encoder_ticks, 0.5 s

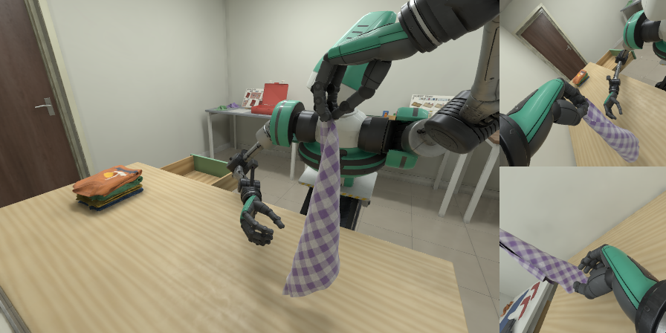R joints 19 46 -28 127 31 -19 99, 508 -37 920, 21 97 -12, 98 -21 0, 26, tips 15 26 125, 21 67 125, 4 67 125, -13 69 122, -27 71 110. L joints 121 16 -55 34 125 -111 -59, 550 86 1222, -8 -28 -96, 25 92 -29, 0, tips 16 -49 120, 21 -56 125, 4 -55 125, -13 -51 121, -27 -53 109. Torso joints 175. Base. Camera 940 172 1286, -78 -50 -38, -54 84 -1
2260,2566,1733,3490,2403,1827,3169,26,15,26,125,21,67,125,4,67,125,-13,69,122,-27,71,110,3422,2233,1421,2440,3469,789,1380,0,16,-49,120,21,-56,125,4,-55,125,-13,-51,121,-27,-53,109,175,0,0,2048

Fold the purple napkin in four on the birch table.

2191,2452,1766,3527,2258,1746,3195,27,15,25,125,21,67,125,4,67,125,-13,69,122,-27,71,110,3387,2364,1388,2673,3481,958,1542,0,17,-57,117,20,-46,122,5,-50,123,-13,-51,121,-27,-53,109,175,0,0,2048
